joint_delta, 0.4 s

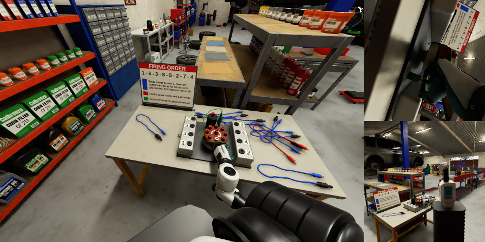R joints -38 30 122 -47 -59 15, 270 -455 61, 6 -89 -45, 100 9 -4, 5, tips 17 32 106, 21 61 108, 7 43 74, -10 41 66, -22 40 59. Torso joints 365. Base. Head -30 42. Camera 71 -44 651, 63 -37 -69, -50 -87 1

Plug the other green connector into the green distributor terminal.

R517506502511475516497t501500499i499493499m500500500r500500499l501499500
